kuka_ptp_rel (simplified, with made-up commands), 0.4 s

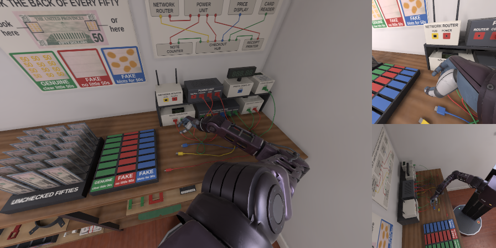R joints -41 49 38 119 60 -37 55, 391 -393 153, 50 52 -69, 76 -65 7, 19, tips 13 17 104, 13 61 105, 5 36 62, -8 34 56, -18 33 50. Torso joints 699. Base. Head -52 45. Camera 99 -67 623, 44 -56 -71, -79 -62 0

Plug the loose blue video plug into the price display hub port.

PTP_REL {A1 -4.43, A2 -0.83, A3 -4.35, A4 -9.91, A5 7.51, A6 7.64, A7 -13.61}
